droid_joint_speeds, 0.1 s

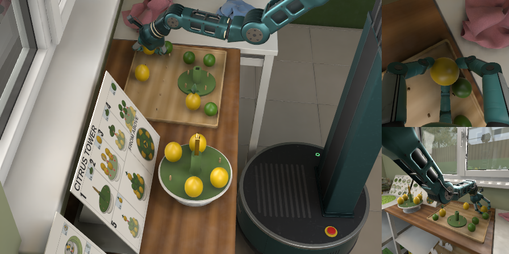R joints 14 33 61 2 -50 123, 639 -209 43, 15 -55 -82, -88 -45 15, 45, tips 0 -30 152, 25 14 151, -29 17 152. Torso joints 658. Base. Camera 504 1354 1320, -1 -68 -74, -100 -2 4

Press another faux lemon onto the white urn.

[-0.16, -0.07, 0.58, -0.09, -0.55, 0.10, 0.80, 0.000, 0.000, 0.000, 0.000, 0.000, 0.000, 0.000, 0.000, 0.000, 0.000, 0.000, 0.000, 0.00]
